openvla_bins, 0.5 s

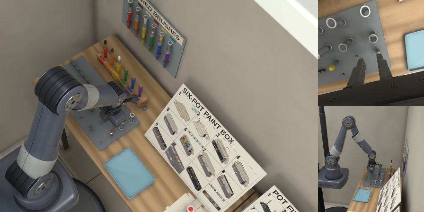R -179 59 1543, -12 44 89, 64 72 -27, 26. Base. Camera 1509, 11 -44 -89

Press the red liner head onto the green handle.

128 141 125 128 128 128 61 128 128 128
